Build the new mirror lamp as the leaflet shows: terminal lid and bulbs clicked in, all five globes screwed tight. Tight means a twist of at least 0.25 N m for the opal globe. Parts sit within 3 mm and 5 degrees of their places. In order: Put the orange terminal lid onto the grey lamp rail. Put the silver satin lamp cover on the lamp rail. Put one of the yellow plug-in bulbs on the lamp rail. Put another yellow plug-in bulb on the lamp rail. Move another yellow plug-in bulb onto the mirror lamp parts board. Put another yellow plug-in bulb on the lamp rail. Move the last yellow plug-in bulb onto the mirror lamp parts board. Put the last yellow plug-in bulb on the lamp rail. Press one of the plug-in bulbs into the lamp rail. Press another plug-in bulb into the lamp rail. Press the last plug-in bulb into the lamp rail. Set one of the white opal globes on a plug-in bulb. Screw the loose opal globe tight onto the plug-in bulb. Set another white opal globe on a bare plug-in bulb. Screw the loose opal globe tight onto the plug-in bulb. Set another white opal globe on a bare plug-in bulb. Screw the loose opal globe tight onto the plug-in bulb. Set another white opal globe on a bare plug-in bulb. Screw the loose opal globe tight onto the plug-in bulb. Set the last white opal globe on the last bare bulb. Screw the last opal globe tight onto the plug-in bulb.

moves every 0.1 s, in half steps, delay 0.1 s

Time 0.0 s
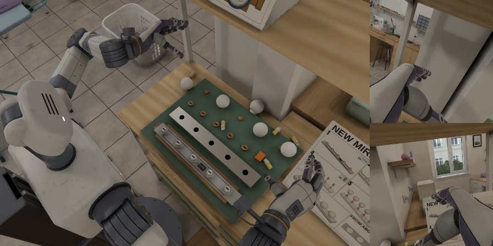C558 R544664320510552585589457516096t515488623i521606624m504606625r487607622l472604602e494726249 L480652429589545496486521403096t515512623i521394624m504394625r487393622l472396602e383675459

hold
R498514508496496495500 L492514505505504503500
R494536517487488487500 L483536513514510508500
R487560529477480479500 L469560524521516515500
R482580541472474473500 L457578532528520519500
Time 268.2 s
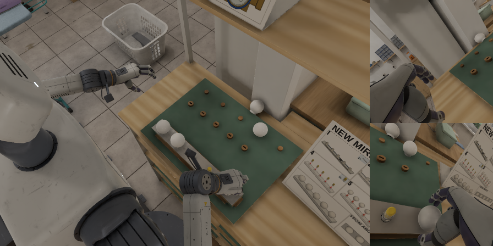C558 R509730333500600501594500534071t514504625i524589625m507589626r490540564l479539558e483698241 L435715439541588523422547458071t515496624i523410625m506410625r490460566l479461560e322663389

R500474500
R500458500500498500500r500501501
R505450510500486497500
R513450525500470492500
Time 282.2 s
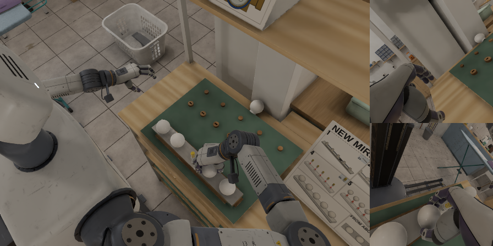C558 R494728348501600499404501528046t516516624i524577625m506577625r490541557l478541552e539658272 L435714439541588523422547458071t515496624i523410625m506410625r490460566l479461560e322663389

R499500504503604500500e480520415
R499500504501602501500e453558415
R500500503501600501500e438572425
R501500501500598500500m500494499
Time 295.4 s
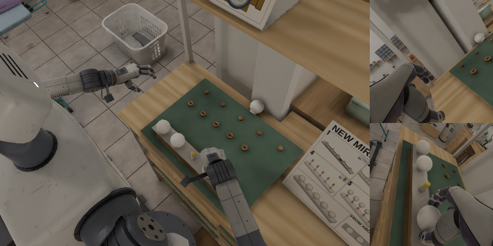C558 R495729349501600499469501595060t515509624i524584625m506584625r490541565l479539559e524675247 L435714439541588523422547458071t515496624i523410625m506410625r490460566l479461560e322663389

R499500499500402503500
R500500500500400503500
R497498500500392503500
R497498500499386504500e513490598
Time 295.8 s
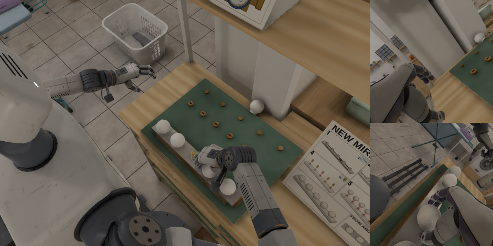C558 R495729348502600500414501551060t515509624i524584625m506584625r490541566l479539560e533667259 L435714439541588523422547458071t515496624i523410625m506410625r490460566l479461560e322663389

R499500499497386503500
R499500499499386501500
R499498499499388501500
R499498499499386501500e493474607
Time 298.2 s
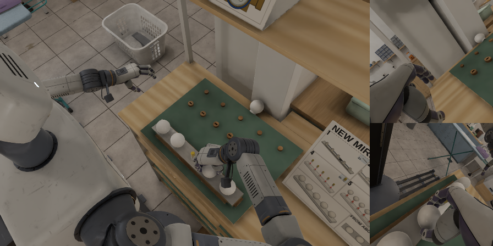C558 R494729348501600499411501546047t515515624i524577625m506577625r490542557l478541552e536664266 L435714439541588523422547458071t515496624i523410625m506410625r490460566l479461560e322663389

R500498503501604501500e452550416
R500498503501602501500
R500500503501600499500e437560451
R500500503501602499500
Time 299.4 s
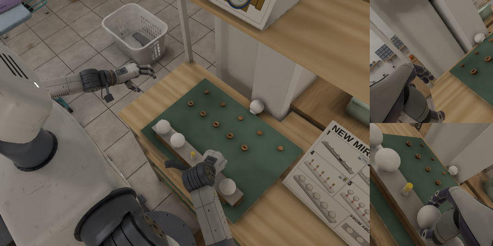C558 R495729348500600500541500591047t515515624i524576625m506577625r490543556l478542551e507689245 L435714439541588523422547458071t515496624i523410625m506410625r490460566l479461560e322663389

hold
Rt502517497m500493499
hold
hold
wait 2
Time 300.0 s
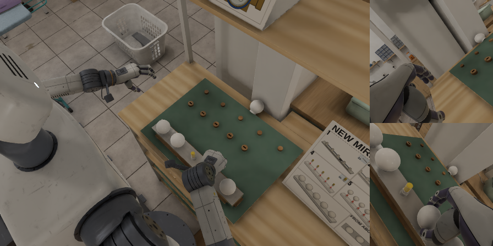C558 R495729348500600500541500591047t515515624i524576625m506577625r490543556l478542551e507689246 L435714439541588523422547458071t515496624i523410625m506410625r490460566l479461560e322663389

hold
R501498501500510500500t502522497i499491499m499491498
R501498501500520500500t503532492i498486497m499486496
R501498501497532500500t503536490i498484496m499485495
R501498501497542500500t503537489i498482496m500483495
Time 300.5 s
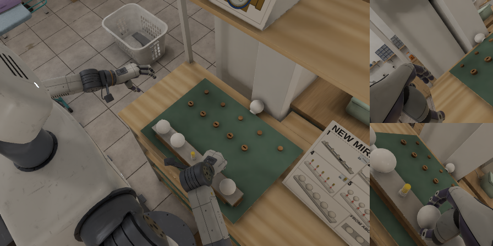C558 R495729348500600501549500587046t516515624i524576625m506576625r490543556l478542551e505691246 L435714439541588523422547458071t515496624i523410625m506410625r490460566l479461560e322663389

R501498501500548500500
R501498501500548500500
R501498501499548499500
R501498501499550499500
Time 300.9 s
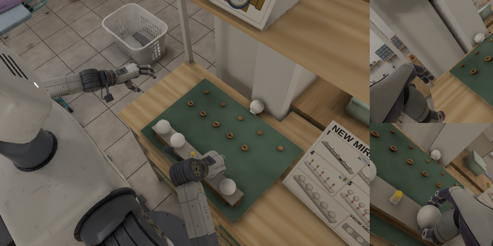C558 R495729348499600500576500566045t515516624i525575625m506576625r490543556l478542551e495697250 L435714439541588523422547458071t515496624i523410625m506410625r490460566l479461560e322663389

R501498501499550499500e454522539
R503498500499550499500
R501498499499548499500t508536489
R503498497499550499500t511537490
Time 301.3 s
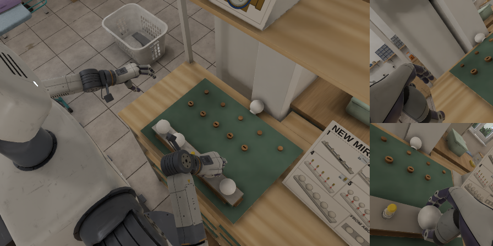C558 R495729349500600501593500536044t509516624i526575625m506576625r490543556l478542551e485702258 L434715440541588523422547458071t515496624i523410625m506410625r490460566l479461560e322663389

R503498497499550499500
R501496499500546500500t515536490i496483496e465510544
R500498500499530501500
R501498501497514500500t518535490
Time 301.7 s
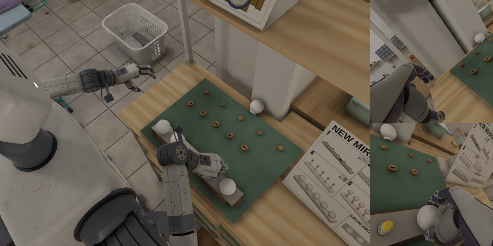C558 R495729348500600501600500505043t506517624i526574625m507575625r490543556l478542551e476705266 L435714439541588523422547458071t515496624i523410625m506410625r490460566l479461560e322663389

R500500500500494500500t520535490i495484496
hold
Rt521535490m499485495
R500500503500504500500
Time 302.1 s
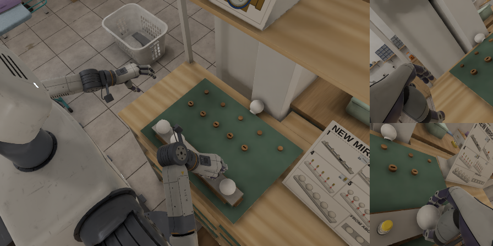C558 R495729348500600501600500508043t508516624i525575625m507575625r490543556l478542551e476705265 L435714439541588523422547458071t515496624i523410625m506410625r490460566l479461560e322663389

hold
Rt512520497i498490498m499492498
Rt501502500i500499500m500499500
Rt500498500i500502500m500502500
Rt501496500i500504500m500504500
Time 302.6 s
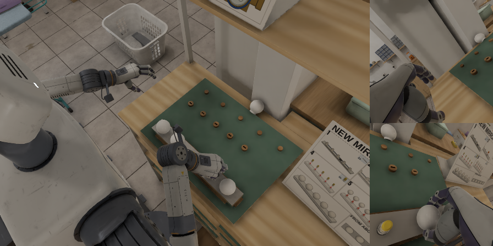C558 R495729348500600501600500508045t508515624i525575625m507575625r490543556l478542551e476705265 L435714439541588523422547458071t515496624i523410625m506410625r490460566l479461560e322663389

Rt503492500i500509500m500509500r500499502l500499501
Rt506486500i499514500m500514500r500500504l501498503
Rt506490500i499510500m500510500r500499504l501498506
Rt505496500r500498507l500499504
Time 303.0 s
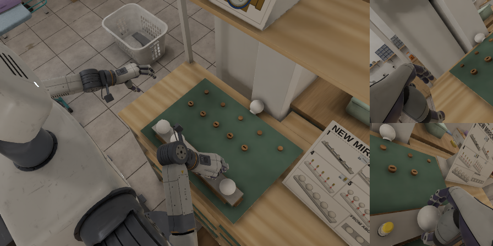C558 R495729348500600501600500506062t510507624i525584625m507584625r490542558l478541552e476705266 L435715439541588523422547458071t515496624i523410625m506410625r490460566l479461560e322663389

Rt502502500
Rt501502500r500499505l500500502
Rr500500502
Rt501501500
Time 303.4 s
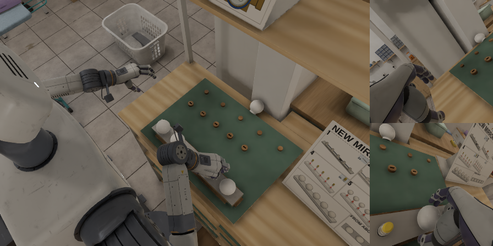C558 R495729348500600501600500506071t514503624i524589625m507589625r490540565l478540556e476705266 L435715439541588523422547458071t515496624i523410625m506410625r490460566l479461560e322663389

R500498500l500500501
R500494500l500500501
R500484500
R500466500
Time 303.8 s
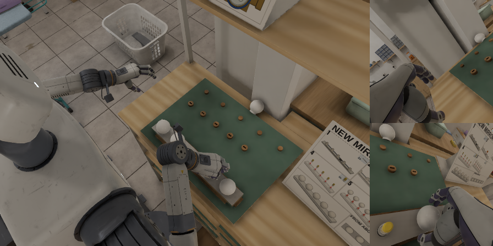C558 R495729348500600501600500506070t515504624i524589625m507589625r490540566l478540558e476705266 L435715439541588523422547458071t515496624i523410625m506410625r490460566l479461560e322663389

R503454506499494499500t500505501i500498500m500499500l501499501
R511450515494480497500t500511500i499495500m500495499r500500499l501499500
R518458530490460496500t500505500i500498500m500498500r500500501l501499501
R529472548486438495500t500498500e575480525
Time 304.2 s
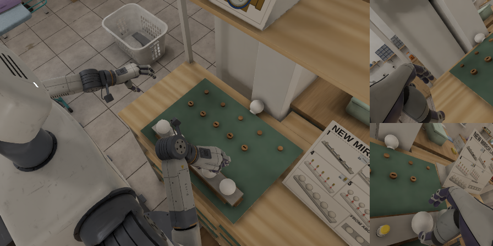C558 R496719350501600498599499516061t515511624i523586625m507587625r490540565l479539559e479705270 L435714439541588523422547458071t515496624i523410625m506410625r490460566l479461560e322663389

R538484562481422494500r500500501
R548490573481414491500
R551496581484412488500
R554500587489414485500
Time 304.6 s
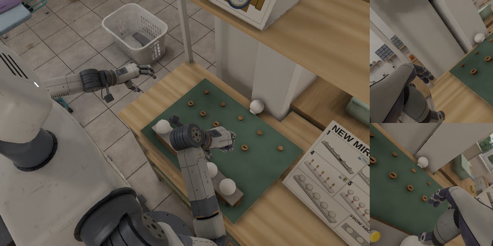C558 R505716363511599488575500567065t515507625i524587625m507587625r490540566l479539560e495699276 L435715439541588523422547458071t515496624i523410625m506410625r490460566l479461560e322663389

R558504591491418483500
R558506591494422483500
R558508591496422483500
R560510589496422483500
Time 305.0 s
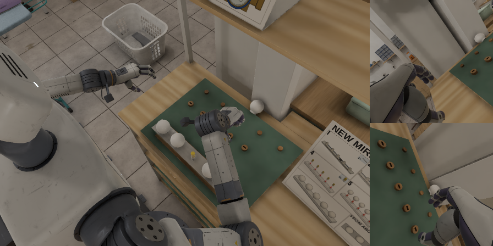C558 R518716382530595493524500597065t515507625i524587625m507587625r490540566l479539560e511690282 L435714439541588523422547458071t515496624i523410625m506410625r490460566l479461560e322663389

R560514586498420482500
R560518586501416482500
R556522578505418483500
R549522566508424485500e536438544
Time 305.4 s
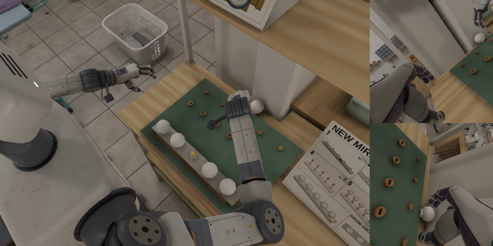C558 R530719401542590511466504594065t515507625i524587625m507587625r490540566l479539560e523678291 L435714439541588523422547458071t515496624i523410625m506410625r490460566l479461560e322663389

R539520552509436487500e526444543
R535516539508450488500e508468539
R523512526505466494500
R509506514503482497500
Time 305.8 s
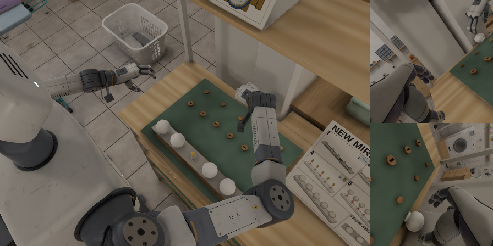C558 R538723412540585533431505572065t515507625i524587625m507587625r490540566l479539560e528667300 L435715439541588523422547458071t515496624i523410625m506410625r490460566l479461560e322663389

hold
hold
R504518501
R510538507
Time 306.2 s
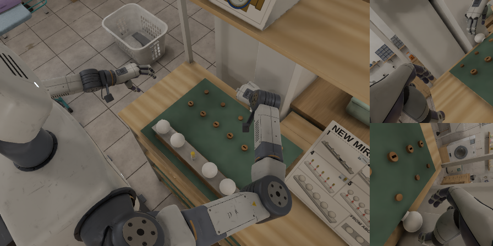C558 R539723413539585536427505569065t515507625i524587625m507587625r490540566l479539560e527667302 L435714439541588523422547458071t515496624i523410625m506410625r490460566l479461560e322663389

R513548512500498500500
R515546513
R515542513
R515536513499500499500
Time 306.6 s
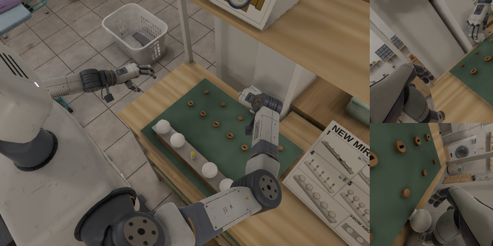C558 R542733416539585536427505568065t515507625i524587625m507587625r490540566l479539560e523669307 L435715439541588523422547458071t515496624i523410625m506410625r490460566l479461560e322663389

R513530512
R512526511
R507516507
hold
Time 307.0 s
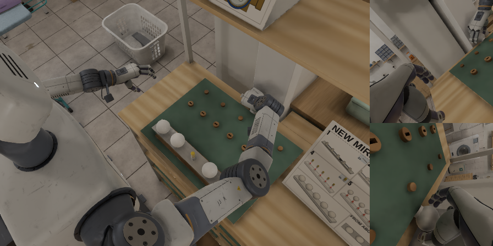C558 R545739418539585536427505568065t515507625i524587625m507587625r490540566l479539560e517669315 L435715439541588523422547458071t515496624i523410625m506410625r490460566l479461560e322663389

hold
R500500500t500506500i500494500m500494500
Rt500512500i500488500m500488500
Ri500488500m500488500
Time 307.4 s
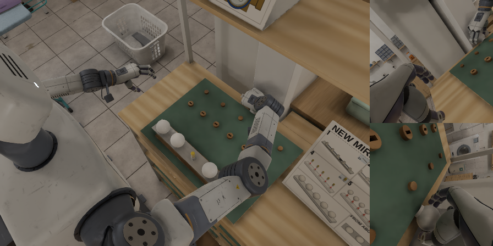C558 R545739418539585536427505568060t515509625i524584625m507584625r490540566l479539560e516669316 L435714439541588523422547458071t515496624i523410625m506410625r490460566l479461560e322663389

Rt500511500i500490500m500489500
Rt500499500i500499500m500499500
Rt500506499i499498500m500498499r500500499l500501499
Rt501513498i499495499m499496498r500500497l500500497
Rt501517497i499493499m499494498l501500497
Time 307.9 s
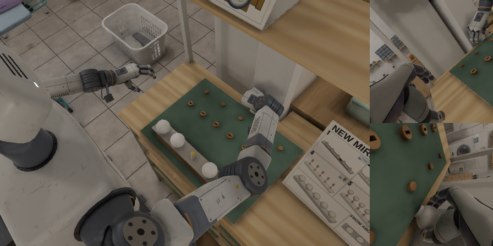C558 R545739418539585536427505568049t515513625i524577626m507577626r490540566l479539559e516669316 L435714439541588523422547458071t515496624i523410625m506410625r490460566l479461560e322663389

R499498499m500493498r500500497l501500497
R496482496t501517497i499490498m500491498r500500497l501501497
R491464492r500500497
R489456488r500500497l500500498
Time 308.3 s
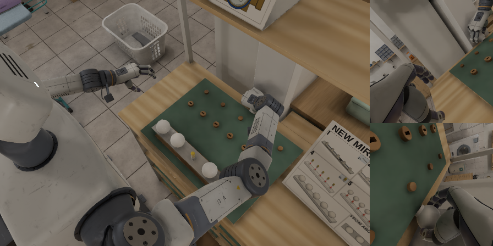C558 R544738418539585535427506568046t515515624i524577625m506577625r490540562l479539556e517669315 L435715439541588522422547458071t515496624i523410625m506410625r490460566l479461560e322663389

R489462488i499491499r500500497l500500498
R494478495
R497492500
Rr500501498l500501498
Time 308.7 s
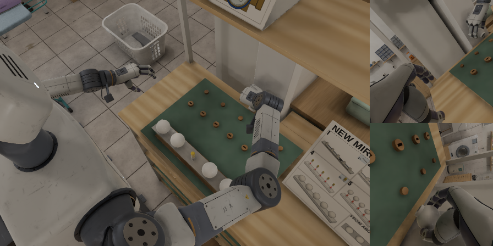C558 R543731416540585536427506568046t515515624i524577625m506576625r491540559l479540553e522668308 L435714439541588523422547458071t515496624i523410625m506410625r490460566l479461560e322663389

hold
R501498496501498499500
R497488476506492497500r499501499l500501499e521500465
R498478452508484494500
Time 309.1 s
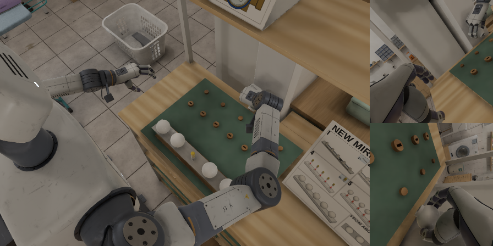C558 R542730416540585536427506568046t515515624i524577625m506576625r491541557l479541551e523668308 L435715439541588523422547458071t515496624i523410625m506410625r490460566l479461560e322663389

R496470427512478489500
R494468411516474485500r500502499
R492474401519476482500
R492486401523482480500
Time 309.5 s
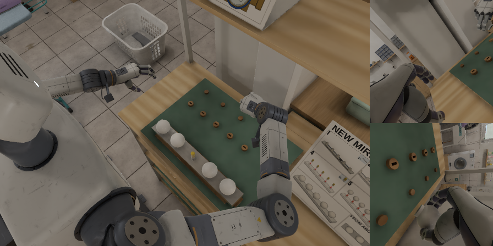C558 R541724403540578549418507557046t515515624i524577625m506576625r490542556l478542551e530670289 L435715439541588522422547458071t515496624i523410625m506410625r490460566l479461560e322663389

R491498400527488479500
R491506400530492479500
R491514403530494479500
R490522404530496479500
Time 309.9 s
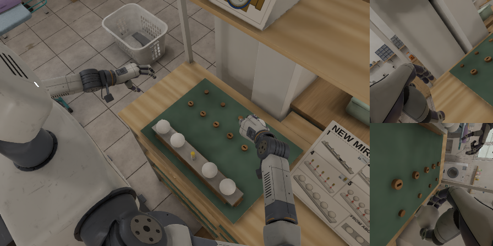C558 R540722382545561566414510550046t515515624i524577625m506576625r490543556l478542551e530672262 L435714439541588522422547458071t515496624i523410625m506410625r490460566l479461560e322663389

R490530413530498479500
R493536424529500480500
R496536448521500486500
R498536469511500491500e421554480
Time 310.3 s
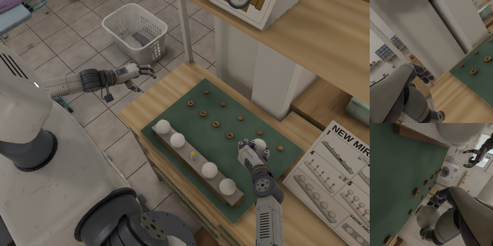C558 R538727364551538577415512551046t515515624i524577625m506576625r490543556l478542551e518678241 L435714439541588522422547458071t515496624i523410625m506410625r490460566l479461560e322663389

R501534490e439546502
R500534497e455538511
R500522500e475522510
Rt500517497e489506503
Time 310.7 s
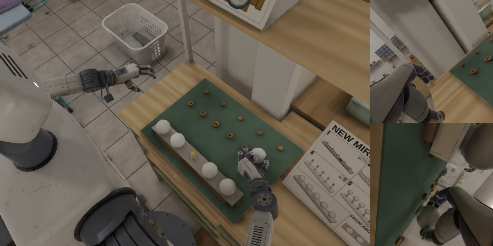C558 R538734360552532579415512551046t515515624i524577625m506576625r490543556l478542551e504688239 L435715439541588523422547458071t515496624i523410625m506410625r490460566l479461560e322663389

R500500500501502499500
R500500500
hold
hold
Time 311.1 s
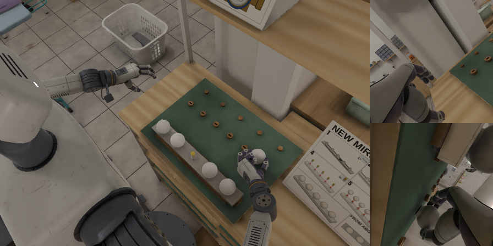C558 R538735360553532579415513552046t515515624i524577625m506576625r490543556l478542551e502690240 L435714439541588523422547458071t515496624i523410625m506410625r490460566l479461560e322663389

R500504500
R500506500
R500508500
R500506500
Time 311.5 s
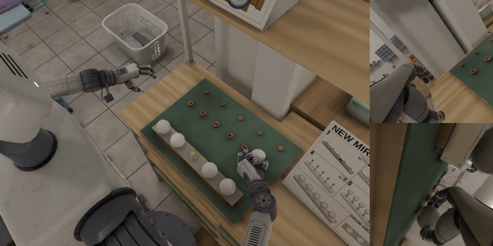C558 R538736360553532579415513552046t515515624i524577625m506576625r490543556l478542551e502690240 L435715439541588523422547458071t515496624i523410625m506410625r490460566l479461560e322663389

R500500500
hold
hold
hold
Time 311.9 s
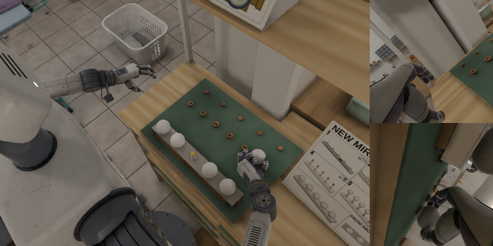C558 R538736360553532579415513552046t514515624i524576625m506576625r490543556l478542551e502690240 L435715439541588523422547458071t515496624i523410625m506410625r490460566l479461560e322663389

hold
hold
Rt502516498
Rt501508499i499496499m500496499
Rt500499500i500501500m500501500
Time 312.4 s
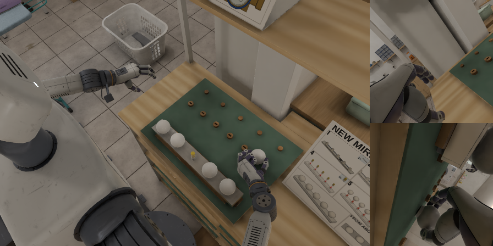C558 R538736360553532579415513552046t514515624i524576625m506576625r490543556l478542551e502690240 L435714439541588523422547458071t515496624i523410625m506410625r490460566l479461560e322663389

Rt500498500i500503500m500503500
Rt500496500i500504500m500504500
Rt500489500i500512500m500512500r500499502l500499502
Rt500490500r500499504l500499503
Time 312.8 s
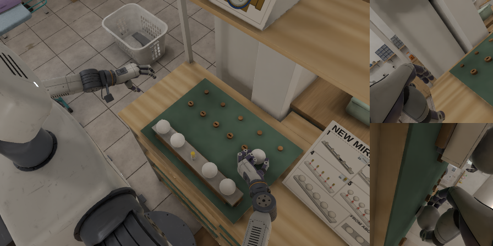C558 R538736360553532579415513552052t514512624i524579625m506579625r490543556l478542551e502690240 L435714439541588523422547458071t515496624i523410625m506410625r490460566l479461560e322663389

Rt501494500i500507500r500497505l501498506
Rt501499500r500499506l500500504
Rl500499502
Rr500501503l500500502
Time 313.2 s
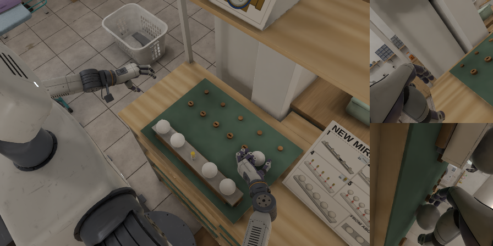C558 R538736360553532579415513552071t515504624i524589625m506589625r490540561l479540556e502690240 L435714439541588523422547458071t515496624i523410625m506410625r490460566l479461560e322663389

R500498500497500503500r500500502
R499498499492500506500r500500502
R499496499484502512500l500500502
R499494499478504518500r500499501
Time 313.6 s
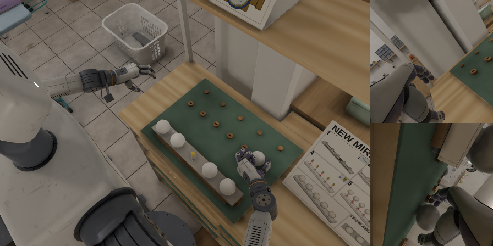C558 R537736360553534578415512552070t515504624i524589625m506590625r490541564l478540557e504689240 L435714439541588523422547458071t515496624i523410625m506410625r490460566l479461560e322663389

R500494497474504523500
R497496497470504524500
R499494499470506524500
R501494501470506524500
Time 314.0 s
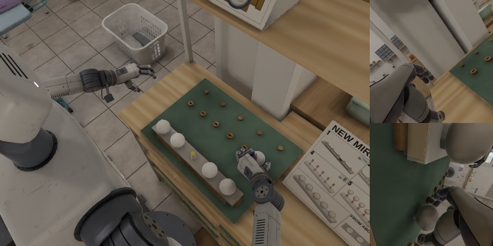C558 R537736359548555568415509552070t515504624i524589625m506590625r490540566l478540559e517679241 L435714439541588523422547458071t515496624i523410625m506410625r490460566l479461560e322663389

R503494503472506525500
R503494506472506525500e529482534
R502496504470504524500
R503496506471504523500
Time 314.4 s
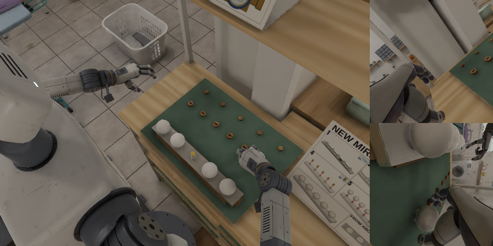C558 R537735359539576552416505554070t515504624i524589625m506590625r490540566l478540559e524675246 L435714439541588523422547458071t515496624i523410625m506410625r490460566l479461560e322663389

R503498506471506523500
R503498506470506524500
R504498504470504524500
R503498506471504523500
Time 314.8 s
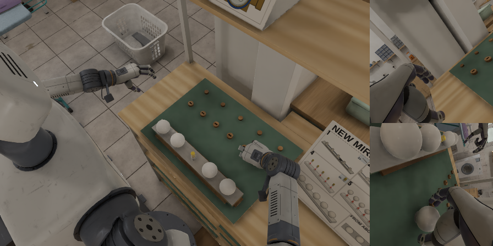C558 R537736359528589536417503556070t515504624i524589625m506590625r490540566l478540559e528673255 L435715439541588523422547458071t515496624i523410625m506410625r490460566l479461560e322663389

R503500506471504523500
R503502506471506523500
R505500507471506523500
R503500506476504521500
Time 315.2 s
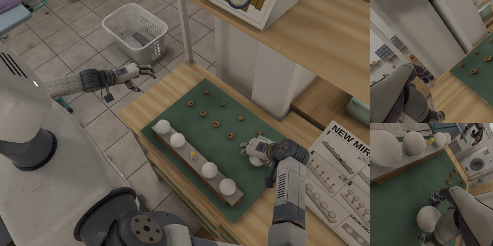C558 R537736360510599513419501559070t515504624i524589625m506590625r490540566l478540559e530672266 L435714439541588523422547458071t515496624i523410625m506410625r490460566l479461560e322663389

R503500503482502514500
hold
R500500500
hold
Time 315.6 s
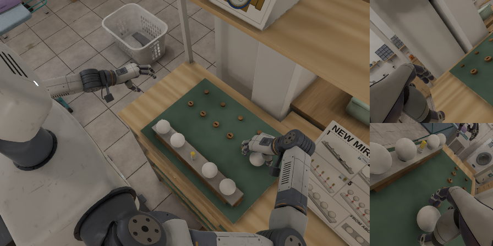C558 R537736360500600500420500560070t515504624i524589625m506590625r490540566l478540559e531671274 L435715439541588523422547458071t515496624i523410625m506410625r490460566l479461560e322663389

Rt500502500i500499500m500499500
Rt500504500i500498500m500498500
R501500501t500510500i500496500m500496500r500501498l501500499
R501500501t500511500i500489500m500489500r500501500l501499501
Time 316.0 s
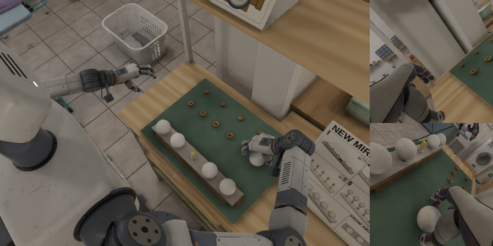C558 R537736360500600500420500560068t515505624i524588625m506589625r490540566l478540559e531671274 L435714439541588523422547458071t515496624i523410625m506410625r490460566l479461560e322663389

Rt500512500i500488500m500488500r500500501
Rt500510500i500488500m500488500
Rt500501500i499500500m500501500
Rt501507499i499499499m500500499r500500498l500501498
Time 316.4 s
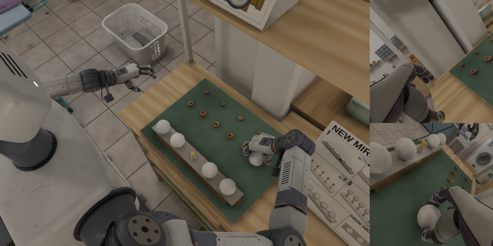C558 R537736360500600500420500560048t515515625i524578626m506578626r490540566l479539560e531671274 L435714439541588523422547458071t515496624i523410625m506410625r490460566l479461560e322663389

Rt501514498i499497499m500497498r500500497l500500497
R500490500t501515498i500493499m500494498l501500497
R500472500t501515497i499490499m500491498r500500497l501500497
R500462500t501515498r500500497
